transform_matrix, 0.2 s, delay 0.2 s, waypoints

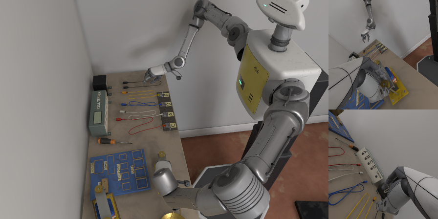R 522 -460 133, 48 -24 -84, 86 31 41, 22, tips 14 24 134, 17 77 135, 7 47 80, -11 43 71. L 507 206 116, 0 -5 -100, 7 100 -5, 17, tips 16 -35 134, 26 -69 136, 4 -68 135, -11 -46 60. Base. Camera 591 752 1109, -10 -70 -71, -99 14 0
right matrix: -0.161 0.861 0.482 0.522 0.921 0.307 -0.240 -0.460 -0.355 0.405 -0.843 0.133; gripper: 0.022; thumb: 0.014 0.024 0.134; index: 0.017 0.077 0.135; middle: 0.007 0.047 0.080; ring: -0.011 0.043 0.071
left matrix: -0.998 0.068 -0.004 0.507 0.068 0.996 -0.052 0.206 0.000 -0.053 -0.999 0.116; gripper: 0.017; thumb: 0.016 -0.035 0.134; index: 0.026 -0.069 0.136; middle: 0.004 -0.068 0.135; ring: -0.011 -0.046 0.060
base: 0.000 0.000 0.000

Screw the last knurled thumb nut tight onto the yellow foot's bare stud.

right matrix: -0.163 0.861 0.482 0.522 0.922 0.307 -0.237 -0.460 -0.352 0.406 -0.843 0.133; thumb: 0.015 0.025 0.134; index: 0.017 0.076 0.135
left matrix: -0.969 0.245 -0.014 0.506 0.246 0.968 -0.051 0.206 0.001 -0.053 -0.999 0.117; gripper: 0.003; thumb: 0.021 -0.073 0.115; index: 0.022 -0.045 0.126; middle: 0.005 -0.049 0.126; ring: -0.011 -0.046 0.061
base: 0.000 0.000 -0.001
